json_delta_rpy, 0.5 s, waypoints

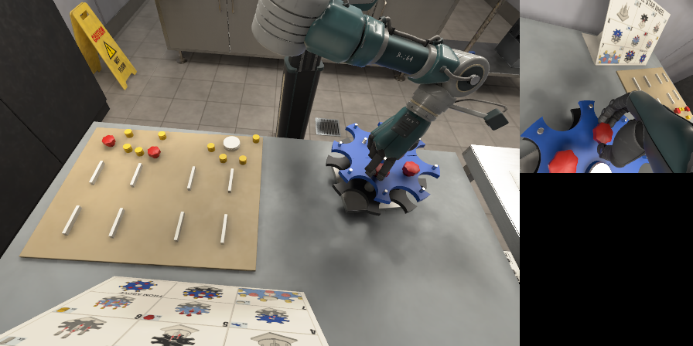R 514 -2 155, -3 8 -100, 44 -89 -8, 29, tips 8 23 124, 25 65 126, 5 68 125, -10 43 56, -22 42 51. Base. Camera 808 -357 611, -58 13 -81, 17 98 4

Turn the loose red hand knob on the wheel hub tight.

{"arm": {"position": {"x": -8.9, "y": -17.6, "z": 33.0}, "rotation": {"roll": 0.0, "pitch": 0.2, "yaw": 6.3}, "grip": 0.56, "thumb": {"thumb_x": 5.3, "thumb_y": -11.3, "thumb_z": 0.0}, "index": {"index_x": -1.5, "index_y": 15.3, "index_z": -0.5}, "middle": {"middle_x": 1.1, "middle_y": 13.8, "middle_z": 0.0}, "ring": {"ring_x": 0.0, "ring_y": -1.8, "ring_z": 4.8}, "little": {"little_x": 0.6, "little_y": -1.8, "little_z": 4.2}}, "base": {"forward": -0.1, "left": -0.1, "turn_left": 0.0}}
